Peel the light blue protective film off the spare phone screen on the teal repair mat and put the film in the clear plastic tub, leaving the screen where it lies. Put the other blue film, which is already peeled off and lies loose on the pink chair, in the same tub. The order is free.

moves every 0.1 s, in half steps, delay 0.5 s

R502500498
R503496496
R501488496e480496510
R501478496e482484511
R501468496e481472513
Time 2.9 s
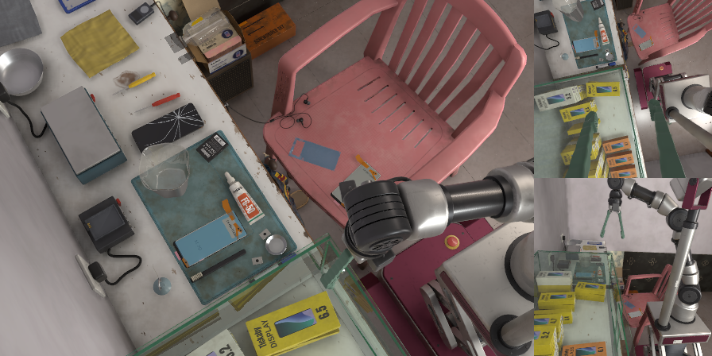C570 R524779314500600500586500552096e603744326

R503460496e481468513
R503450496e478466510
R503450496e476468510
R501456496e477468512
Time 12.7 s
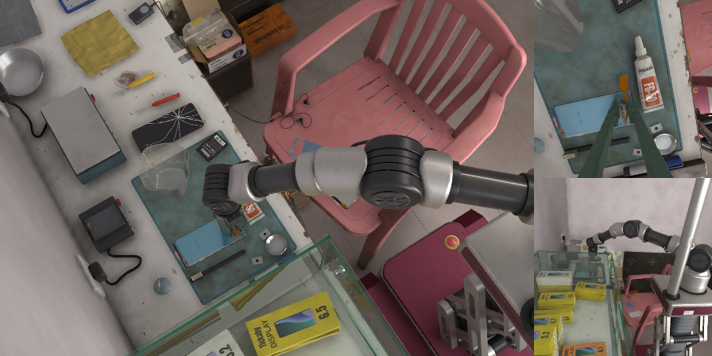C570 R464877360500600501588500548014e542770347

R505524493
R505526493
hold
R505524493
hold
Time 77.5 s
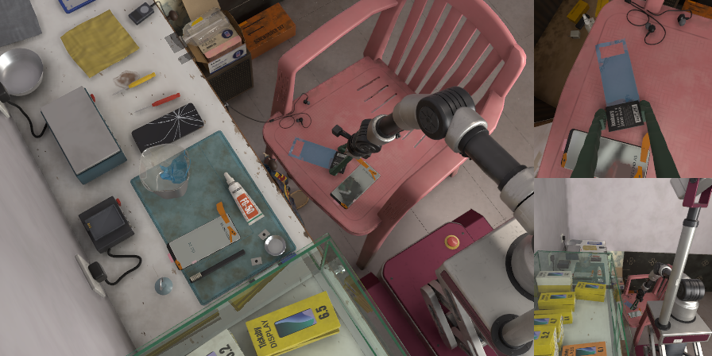C570 R536998447473596511537500593063e590856416

hold
hold
hold
hold
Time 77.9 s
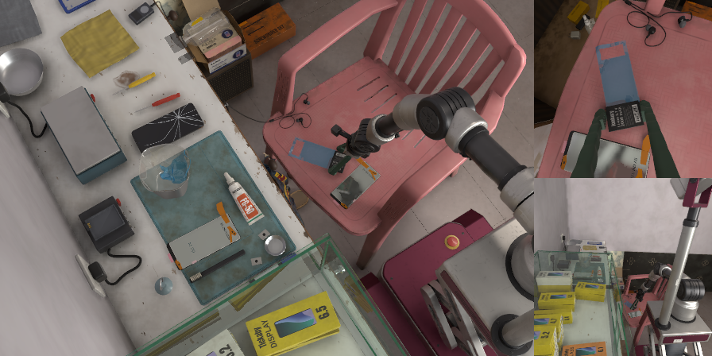C570 R536998447473596511537500593063e590857416

hold
R498498491
R493498493
R491500494
R491500496
R491498496
R493498495
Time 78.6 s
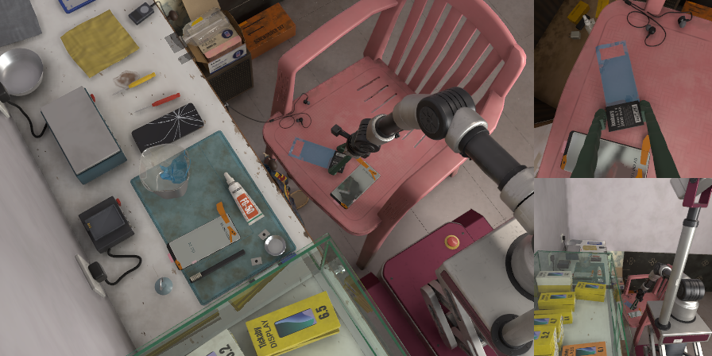C570 R536998447473596511537500593063e590857416

R491498496
R491498496
R493498497
R491498496
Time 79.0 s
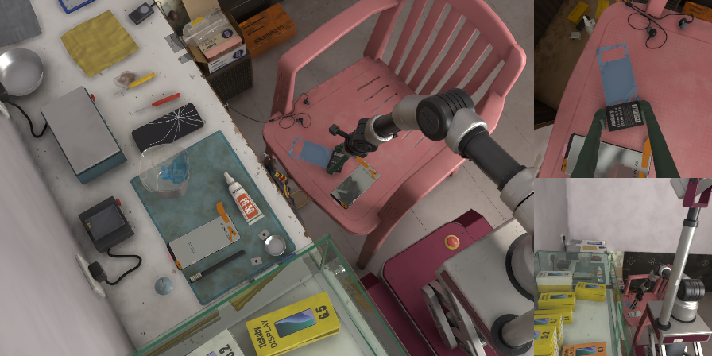C570 R534998448473596511537500593063e590858416

R493498497
hold
hold
R497498493
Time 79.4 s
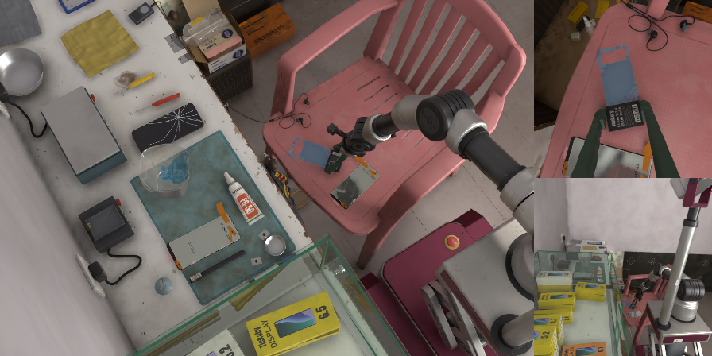C570 R533998448473596511537500593063e590858416

hold
hold
hold
R501498494500494500500
R505498497500480500500
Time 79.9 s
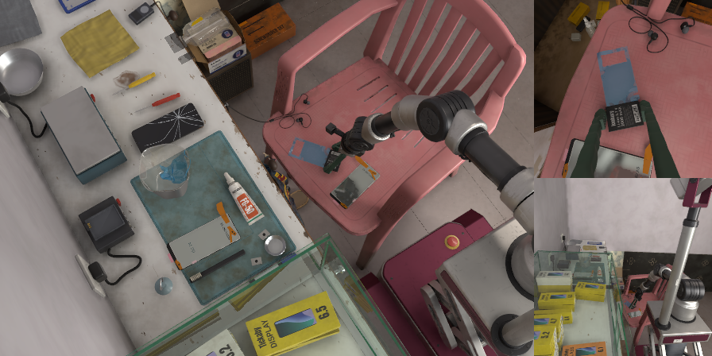C570 R532998449473596511537500593063e590859416

R508498502500470500500
R511498504500466500500
R511498504500468500500
R511498506500468500500
R511498506500468502500
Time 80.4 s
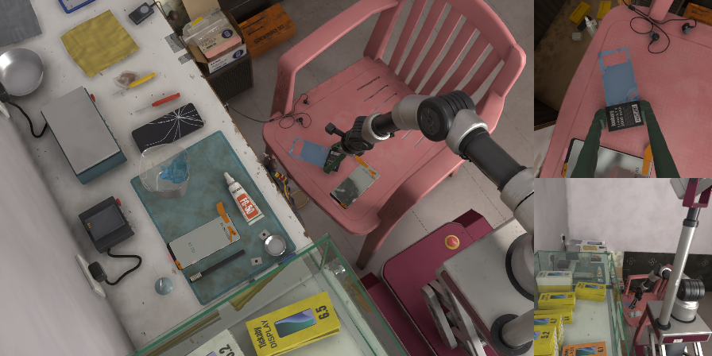C570 R532998449473596510534500594063e591860416

R513496507500466500500
R514496503500466500500
R512496502500468500500
R508498500502474500500
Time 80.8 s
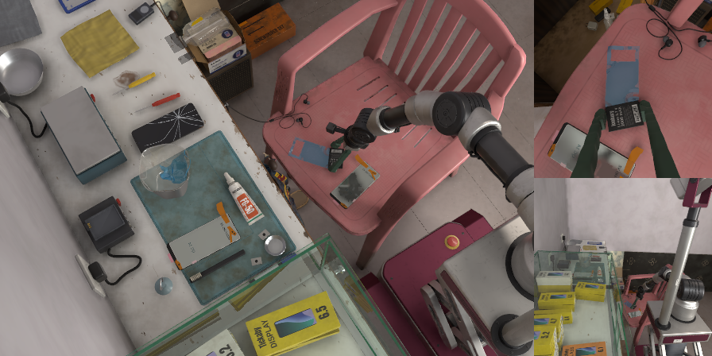C570 R534998450471596503510500599063e601865420

R503496496502486500500
R497496493
R493496493
R492496490
